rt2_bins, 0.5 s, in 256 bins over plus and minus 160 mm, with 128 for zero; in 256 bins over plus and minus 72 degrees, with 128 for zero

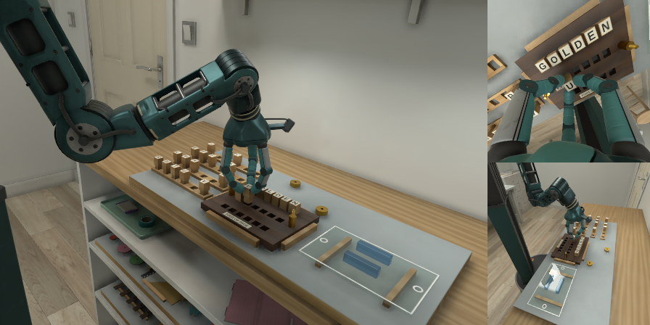R 266 -371 82, -8 -11 -99, -99 10 7, 18, tips 0 -17 152, 15 9 152, -16 9 152. Base. Camera -396 -437 402, 92 11 -37, 14 -99 6

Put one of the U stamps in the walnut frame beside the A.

0 129 128 118 128 128 127 250 128 128 128 128 128 128 128 128 128 128 128 128
